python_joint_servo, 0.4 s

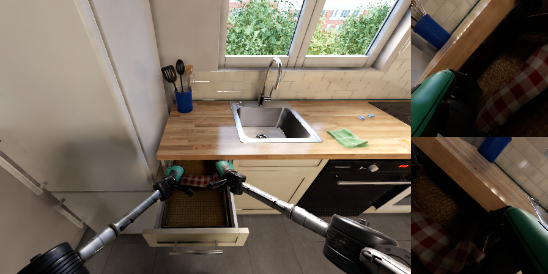R joints 37 21 -67 64 -12 -26 70, 583 -65 83, 33 9 -94, 91 23 34, 61, tips 15 9 124, 21 84 125, 4 85 126, -13 85 122, -27 87 110. L joints 24 18 -44 63 -18 -24 51, 577 133 56, 35 4 -94, -92 22 -33, 61, tips 15 -9 125, 21 -85 126, 4 -85 126, -12 -84 122, -28 -87 109. Torso joints 422. Base. Head 0 39. Camera 88 0 733, 77 0 -63, 0 -100 0
right.servo_j([0.639, 0.367, -1.162, 1.115, -0.216, -0.458, 1.215])
right.gripper.move(0.061)
right.move_thumb(0.015, 0.009, 0.124)
right.move_index(0.021, 0.084, 0.125)
right.move_middle(0.004, 0.085, 0.126)
right.move_ring(-0.013, 0.085, 0.122)
right.move_little(-0.027, 0.087, 0.110)
left.servo_j([0.412, 0.319, -0.775, 1.100, -0.319, -0.418, 0.887])
left.gripper.move(0.061)
left.move_thumb(0.015, -0.009, 0.125)
left.move_index(0.021, -0.085, 0.126)
left.move_middle(0.004, -0.085, 0.126)
left.move_ring(-0.012, -0.084, 0.122)
left.move_little(-0.028, -0.087, 0.109)
torso.move(0.422)
base.move(0.000, 0.000, 0.000)
head.move(0.001, 0.680)

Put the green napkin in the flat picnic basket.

right.servo_j([0.677, 0.478, -1.192, 1.316, -0.061, -0.565, 1.131])
right.gripper.move(0.060)
right.move_thumb(0.015, 0.009, 0.125)
right.move_middle(0.004, 0.084, 0.126)
right.move_ring(-0.013, 0.085, 0.121)
right.move_little(-0.028, 0.086, 0.109)
left.servo_j([0.425, 0.457, -0.827, 1.315, -0.085, -0.517, 0.804])
left.gripper.move(0.060)
left.move_thumb(0.016, -0.008, 0.125)
left.move_index(0.021, -0.084, 0.126)
left.move_middle(0.004, -0.084, 0.125)
left.move_ring(-0.012, -0.085, 0.122)
head.move(0.003, 0.681)
